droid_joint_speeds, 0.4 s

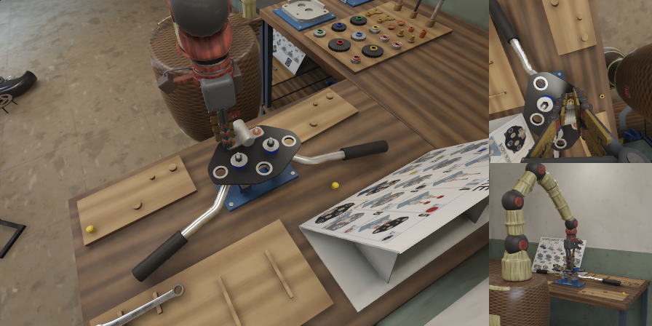R joints 14 -5 35 112 0 38 -94, 436 -99 990, -1 0 -100, -98 17 1, 13. Torso joints 245. Camera 807 -197 1422, -54 20 -82, 43 90 -7

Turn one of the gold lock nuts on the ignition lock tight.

[0.00, 0.00, 0.00, 0.00, -0.01, -0.01, -0.31, 0.79, 0.000]
